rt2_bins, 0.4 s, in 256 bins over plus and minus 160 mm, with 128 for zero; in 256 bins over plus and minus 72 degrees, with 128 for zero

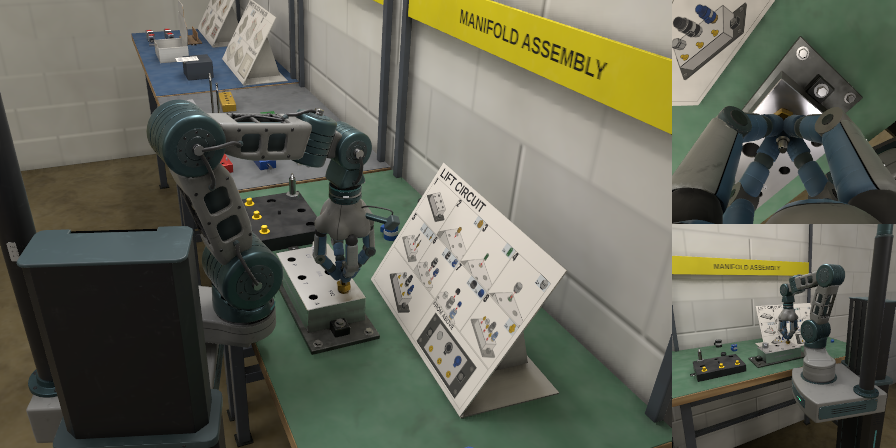R 108 -347 1013, 0 0 -100, -19 98 0, 6, tips 0 -13 157, 12 0 157, 0 12 157, -14 0 157. Base. Camera -922 -248 1701, 87 -7 -49, -7 -100 1

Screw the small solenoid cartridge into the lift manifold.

0 128 128 128 128 128 96 255 128 128 128 128 128 127 127 128 128 128 128 128 128 128 128
